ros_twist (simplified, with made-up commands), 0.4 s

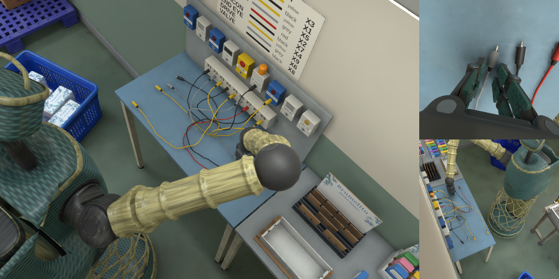R 634 -396 878, 0 -2 -100, -95 31 0, 24. Base. Camera -40 -597 2272, 43 24 -87, 58 -81 6

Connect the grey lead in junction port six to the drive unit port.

twist: {linear: {x: -0.001, y: -0.001, z: -0.021}, angular: {x: 0.00, y: 0.00, z: -0.01}}
gripper: {position: 0.024}
cmd_vel: {linear: {x: 0.000, y: 0.000}, angular: {z: 0.000}}
